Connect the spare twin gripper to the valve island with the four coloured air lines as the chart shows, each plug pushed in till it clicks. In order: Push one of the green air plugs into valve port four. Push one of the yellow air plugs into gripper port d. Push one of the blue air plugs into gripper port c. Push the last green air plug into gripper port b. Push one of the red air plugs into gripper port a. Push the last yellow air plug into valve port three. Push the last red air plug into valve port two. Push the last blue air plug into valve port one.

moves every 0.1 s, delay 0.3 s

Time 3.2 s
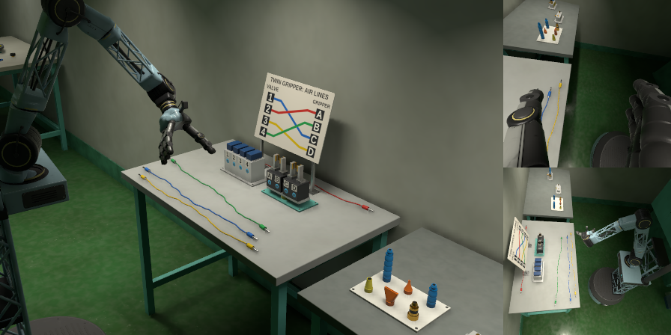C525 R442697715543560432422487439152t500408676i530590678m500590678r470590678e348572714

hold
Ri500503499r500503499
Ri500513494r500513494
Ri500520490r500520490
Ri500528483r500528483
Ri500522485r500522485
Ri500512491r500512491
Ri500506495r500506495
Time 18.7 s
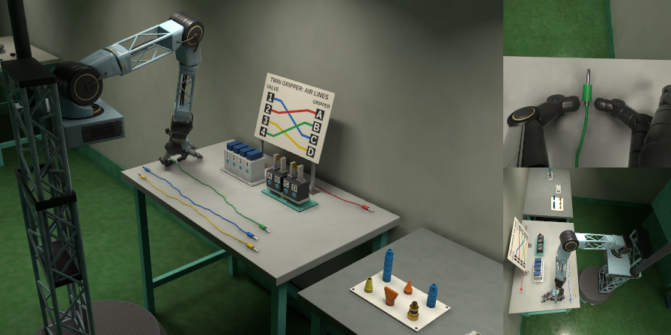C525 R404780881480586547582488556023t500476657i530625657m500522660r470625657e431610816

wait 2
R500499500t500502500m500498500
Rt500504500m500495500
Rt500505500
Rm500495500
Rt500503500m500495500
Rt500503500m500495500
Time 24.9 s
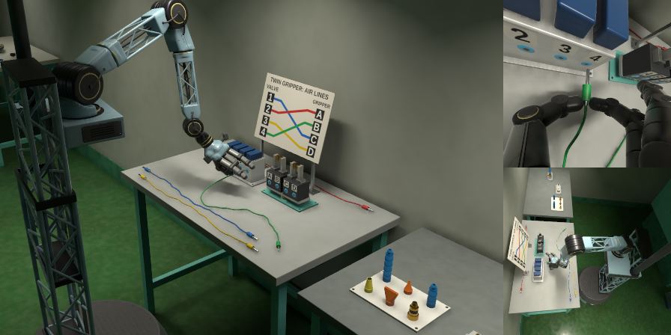C525 R478765816562578502558456431008t500482659i530595676m500513660r470595676e415597824

R504502504e497502503
R505501504e497502503
R505499504
R505499503499500501500
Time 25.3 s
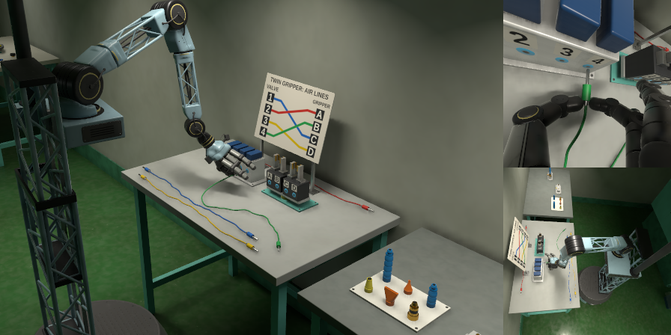C525 R480767818561579502558456431008t500482659i530594677m500513660r470595677e415598825

R504500503
R504500503500500500500
R503500503
R503500502
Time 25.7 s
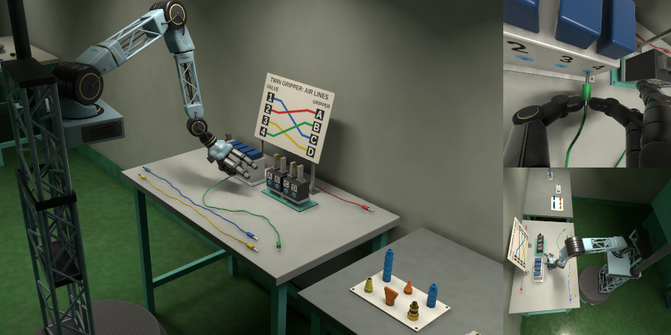C525 R482767819561579501558456432008t500482659i530594677m500513660r470595677e414599826

hold
hold
hold
R503499503
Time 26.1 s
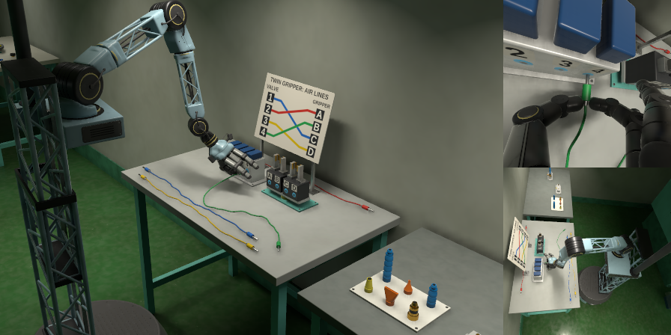C525 R482767820561579501558456432008t500482659i530594677m500513660r470595677e414599826

R506499505
R508500507
R509500508
R510499509
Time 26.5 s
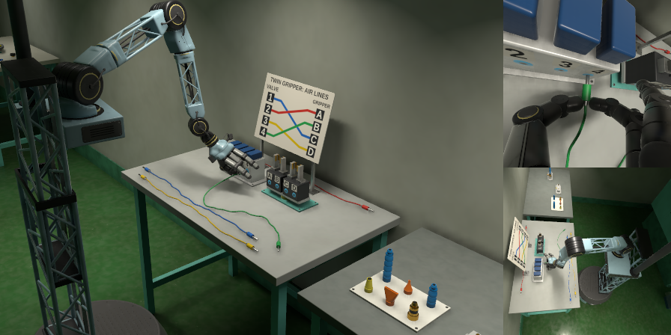C525 R483767820561579501558456432008t500482659i530594677m500513660r470595677e414599826

R511499510
R511500510
R508500507
R506499505
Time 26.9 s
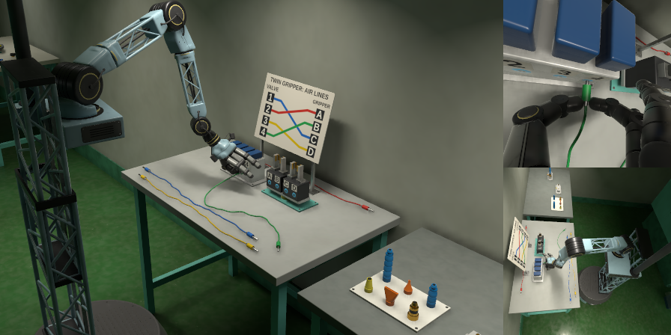C525 R485767822561579501558456432008t500482659i530594677m500513660r470595677e413600826

hold
hold
hold
hold
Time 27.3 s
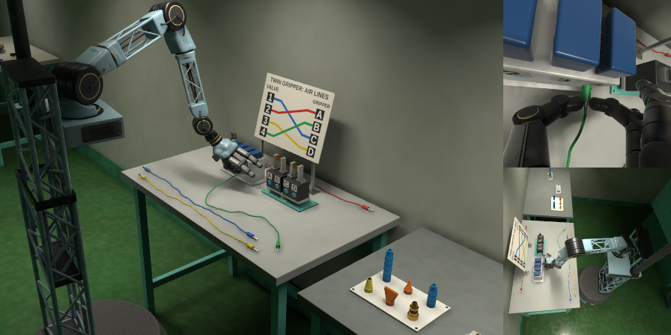C525 R486767823561579501558456432008t500482659i530594677m500513660r470595677e413600827

hold
hold
hold
R502499502
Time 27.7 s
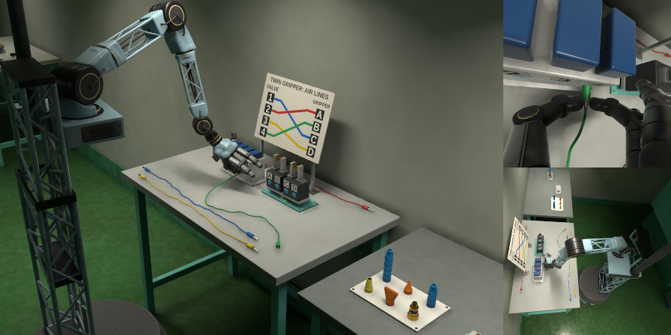C525 R486767823561579501558456432008t500482659i530594677m500513660r470595677e413600827

R498499499
hold
R498500499
hold
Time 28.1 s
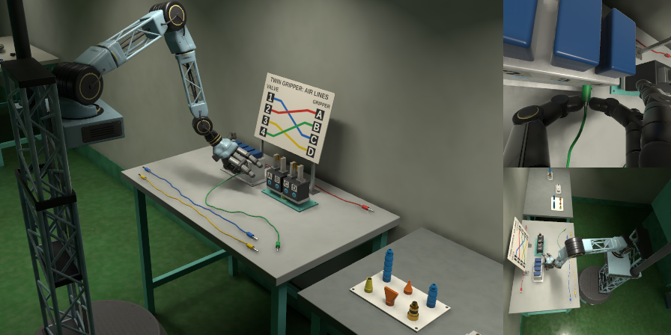C525 R486767823561579501558456432008t500482659i530594677m500513660r470595677e413600826

hold
Rt500510494m500486492
R499500500t500499500m500499500
Rm500501500
Rt500499500
Rt500498500m500501500
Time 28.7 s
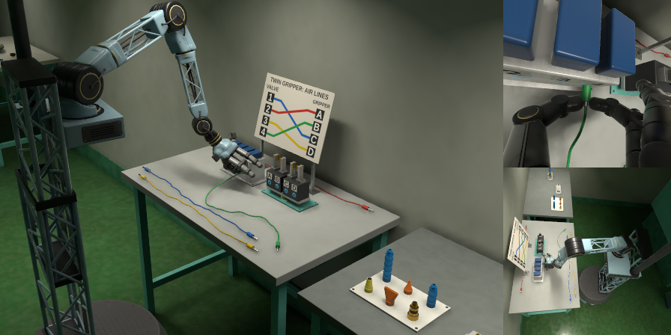C525 R486767823561579501558456432008t500482659i530594677m500513661r470595677e414600826

Rt500498500m500502500
Rt500495500i500502499m500505500r500502499
Rt500497500i500516492r500516491
Rt500499499i500517491m500503499r500519489
Rt500501499i500516490r500519488
R498498499t500498499i500513491m500504499r500515489
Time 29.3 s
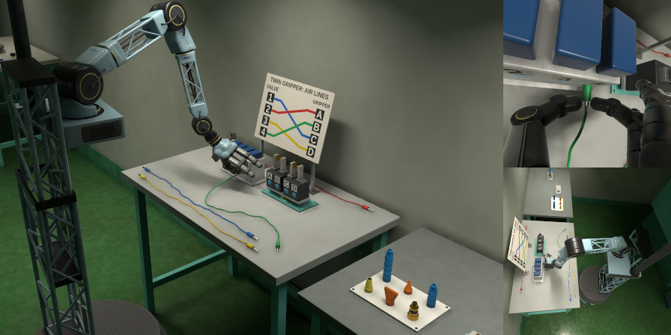C525 R486767823561579501558456432013t500479659i530594677m500515661r470595676e413600826

R496495498t500494500i500513490m500507500r500511491
R492491496501500499500t500493500i500510492m500508500r500508494
R491489492502501499500i500505495
R491488484504504497500i500504496r500502498
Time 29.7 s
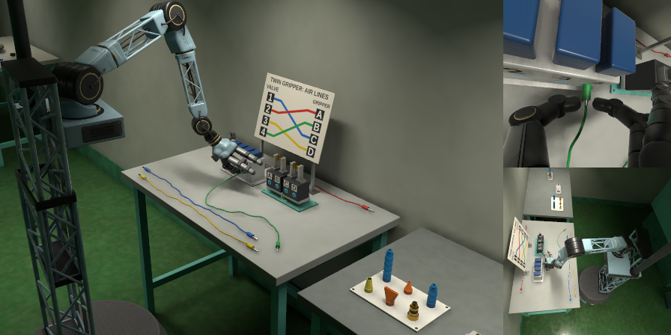C525 R486766823561579501558456432019t500477658i530617664m500520660r470618662e413600826

R493488477505506495500i500505496
R496489468507508493500i500503497r500501499
R500492462509510491500i500504496r500503497e518504488
R503495457509512489500i500502498r500503497
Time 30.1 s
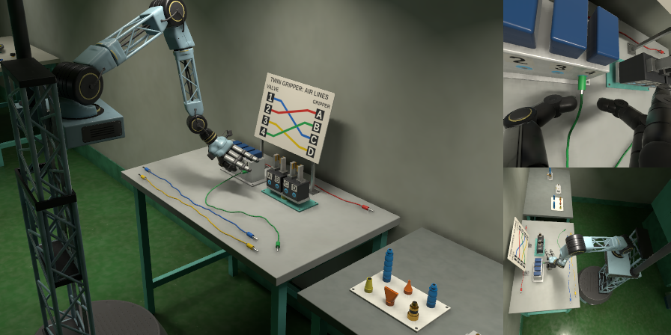C525 R482762818564577502554457428032t500472658i530620661m500526660r470623658e414595824

R504497456509513488500r500504496
R504498455508515488500
R505499454507516489500r500505496
R505500453505516490500
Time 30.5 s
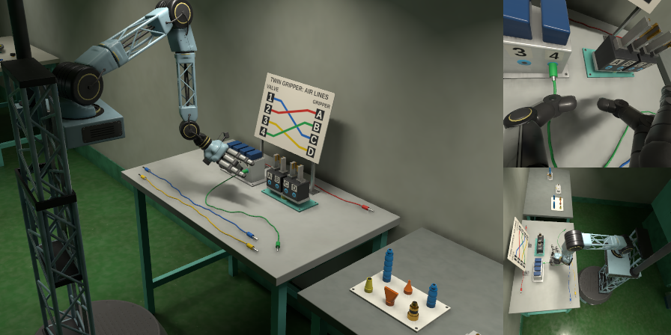C525 R482758803573568501538460416033t500471658i530625657m500527660r470620661e420596819

R505500453504516490500
R505501453503517491500r500501499e513520496
R505501453503519493500e512516494
R505501454502519495500
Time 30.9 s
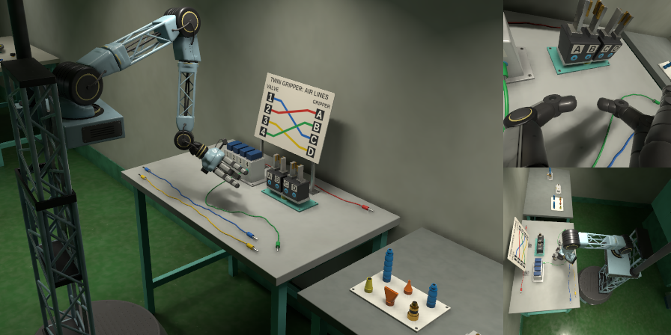C525 R484757784581557489512465407033t500471658i530625656m500527660r470624658e428603816

R504502454502519496500
R504502455502520498500
R505502456502520500500
R505502459503519501500
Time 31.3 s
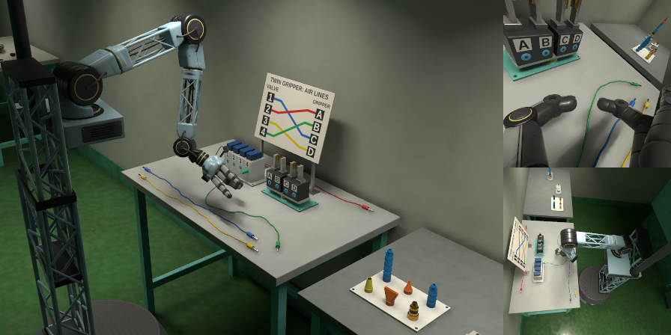C525 R486758764581551471485469406033t500471658i530625656m500527660r470625657e434610813

R504503459504519502500
R504504460504519503500
R504504461505519504500
R504504463506519505500
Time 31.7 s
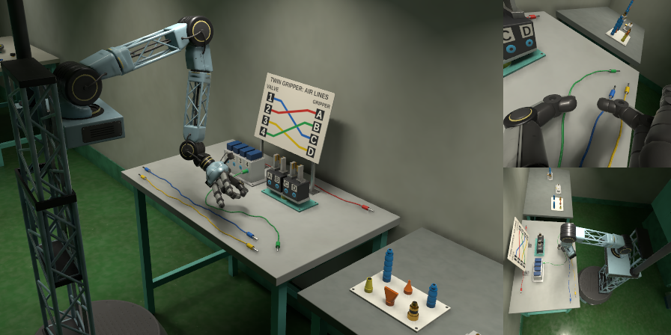C525 R488759746571552452460474412033t500471658i530625656m500527660r470625657e441610804

R504504464507518505500
R504505464507518505500
R504506465508518505500
R504507466509517505500
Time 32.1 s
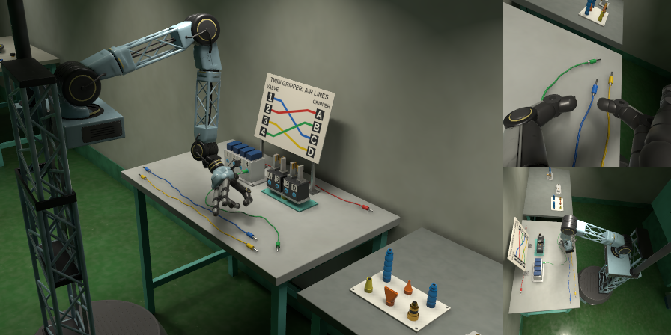C525 R489761729553559439439477424033t500471658i530625656m500527660r470625657e449606791

R504508467510517504500
R503510467510516504500
R504512468511516504500
R504514469511515503500
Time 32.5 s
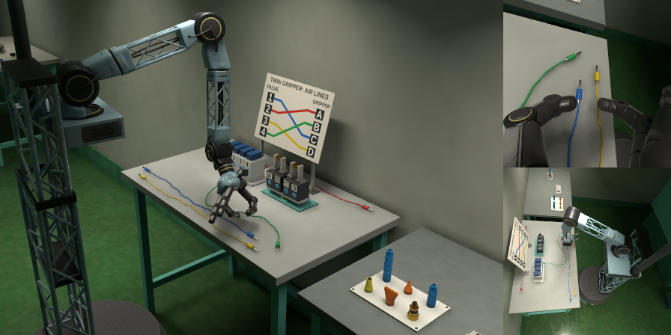C525 R490764715533569436423481439033t500471658i530625656m500527660r470625657e456602776

R503514470511515502500
R502514475510512502500
R502512480508510501500
R502509486506507501500
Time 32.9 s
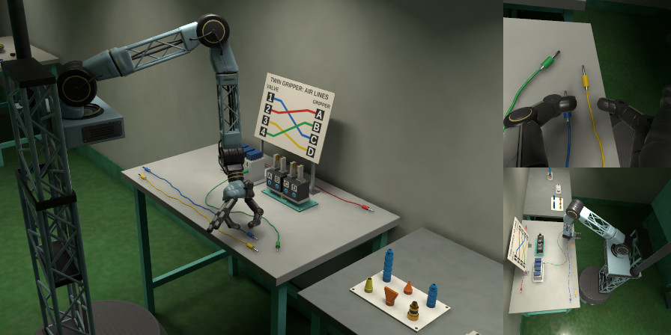C525 R491769702516579442412485455033t500471658i530625656m500527660r470625657e461600757

R501505490504505500500
R500502495
hold
hold
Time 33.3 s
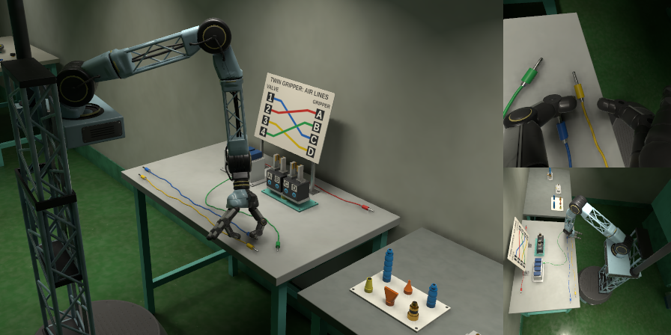C525 R492774694508585448407488466033t500471658i530625656m500527660r470625657e465602742

hold
hold
R500501500500499500500t500504500m500497500
R501502500t500501499i500499501m500498499
R502503500500498501500t500505498i500495504m500492497r500497503e501504505
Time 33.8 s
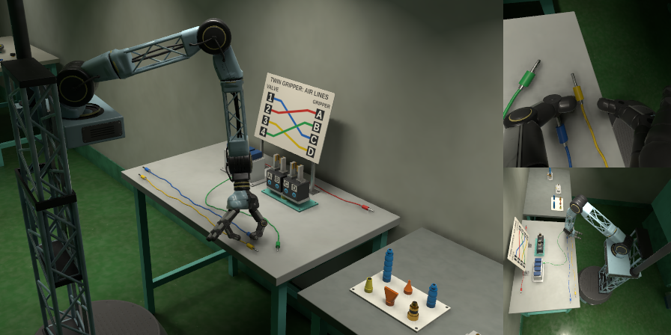C525 R492774693507586449406488467033t500471658i530625656m500527660r470625657e465602739

R503503500500496501500t500502500i500499500m500498500r500500499e501505506
R503504501500495500500t500501500i500500501m500497500r500499500
R504504501500496500500t500505498i500496503m500492497r500497503
R504504501500496500500t500501501i500502499m500500501r500502499
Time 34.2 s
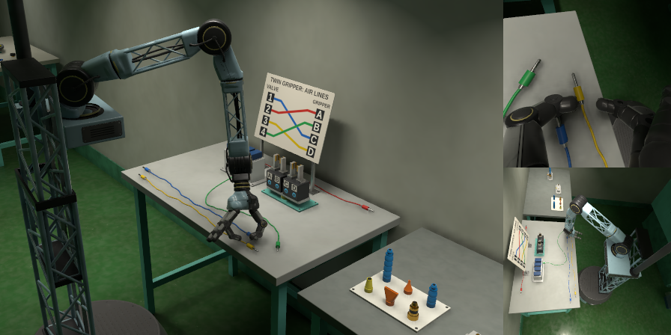C525 R492775693508586449407488466027t500473657i530624658m500524659r470624657e465602740

R503504501500497500500t500502500i500501500m500497500r500500501
R501505500500498500500t500499502i500503497m500505503r500502498
R501506500t500499501i500501499
R500506500m500503501
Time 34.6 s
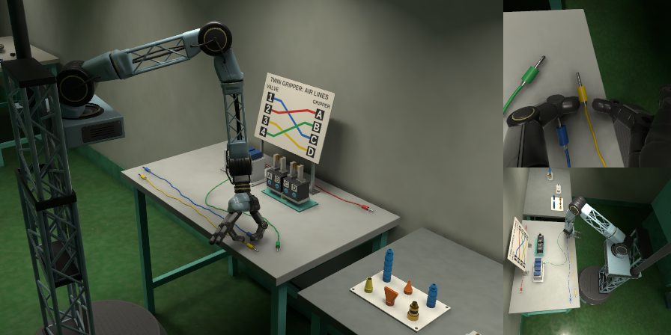C525 R494777693510586450409487460018t500477656i530621660m500518657r470623659e466604742

R500506500
R500506500
R500506500
R500500500
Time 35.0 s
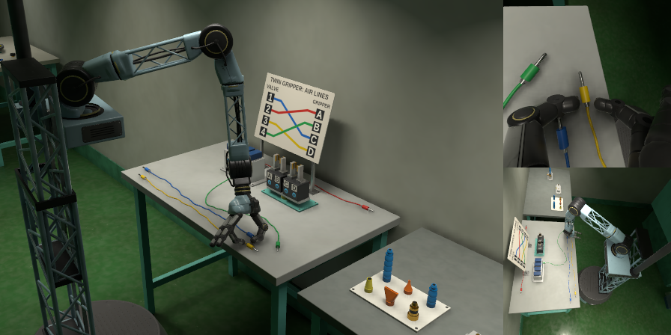C525 R494779694511586450410487458023t500476658i530625657m500522660r470625657e466606743

hold
hold
hold
hold
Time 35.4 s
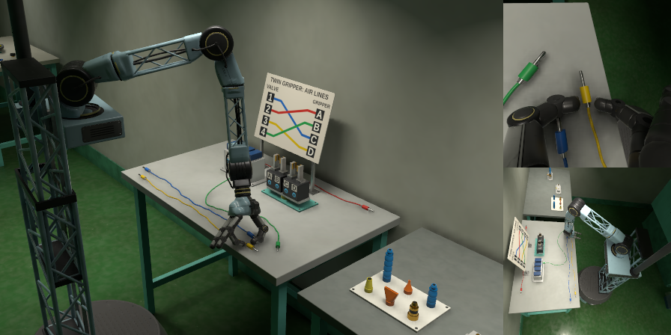C525 R494780694511586450410488458022t500476657i530625657m500522660r470625657e466608743

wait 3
Rt500502500m500498500
Rt500506500m500495500
hold
R500499500m500495500
Rt500503500m500495500
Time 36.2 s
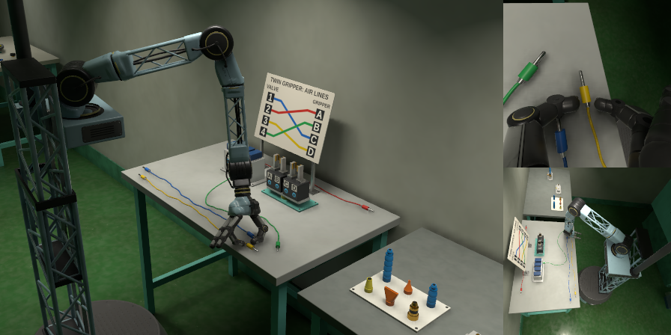C525 R494780694511586450410487458023t500476658i530625657m500522660r470625657e466608743

Rt500503500m500495500
Rt500503500m500495500
Rt500501499i500499501m500496498r500499501
Rt500505496i500494505m500489493r500494505
